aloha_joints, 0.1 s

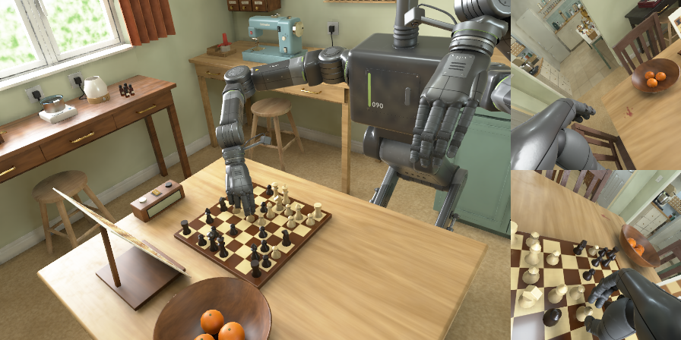R joints 79 63 -87 103 89 -44 -15, 494 -238 809, 0 0 -100, 64 77 0, 18, tips 15 30 124, 23 63 126, 6 63 125, -10 40 66, -22 39 59. L joints 106 45 -52 93 71 -108 39, 519 261 1180, 0 0 -100, -100 0 0, 96, tips 15 12 123, 21 -106 124, 4 -106 125, -13 -107 122, -28 -104 102. Torso joints 230. Base. Camera 1093 433 1496, -59 -61 -53, -66 74 -12
[1.853, 0.780, -0.910, 1.617, 1.244, -1.887, 0.676, 1.00, 0.015, 0.012, 0.123, 0.021, -0.106, 0.124, 0.004, -0.106, 0.125, -0.013, -0.107, 0.122, -0.028, -0.104, 0.102, 1.381, 1.101, -1.517, 1.792, 1.553, -0.765, -0.257, 0.19, 0.015, 0.030, 0.124, 0.023, 0.063, 0.126, 0.006, 0.063, 0.125, -0.010, 0.040, 0.066, -0.022, 0.039, 0.059, 0.230, 0.000, 0.000, 0.000]

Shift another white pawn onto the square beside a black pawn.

[1.853, 0.780, -0.910, 1.617, 1.244, -1.887, 0.676, 1.00, 0.015, 0.012, 0.123, 0.021, -0.106, 0.124, 0.004, -0.106, 0.125, -0.013, -0.107, 0.122, -0.028, -0.104, 0.102, 1.355, 1.093, -1.523, 1.782, 1.538, -0.738, -0.261, 0.11, 0.015, 0.034, 0.125, 0.023, 0.058, 0.125, 0.006, 0.059, 0.125, -0.010, 0.040, 0.066, -0.021, 0.039, 0.059, 0.230, 0.000, 0.000, 0.000]
